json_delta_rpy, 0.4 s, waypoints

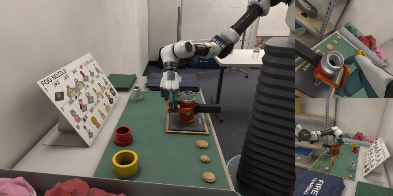R 553 -393 107, 0 1 -100, 86 51 0, 76, tips 15 2 124, 23 93 125, 6 93 125, -10 42 56, -22 42 51. Base. Camera 1227 -14 490, -72 -55 -42, -60 80 -2

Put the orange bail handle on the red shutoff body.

{"arm": {"position": {"x": 0.1, "y": -0.5, "z": 0.1}, "rotation": {"roll": 0.0, "pitch": 0.0, "yaw": -0.1}, "grip": 0.84, "thumb": {"thumb_x": 0.3, "thumb_y": -3.5, "thumb_z": -0.2}, "index": {"index_x": -0.1, "index_y": 3.1, "index_z": -0.1}, "middle": {"middle_x": 0.1, "middle_y": 3.1, "middle_z": 0.0}, "ring": {"ring_x": -0.2, "ring_y": 0.2, "ring_z": -0.1}, "little": {"little_x": 0.7, "little_y": -0.8, "little_z": 0.4}}, "base": {"forward": -0.1, "left": 0.0, "turn_left": 0.0}}
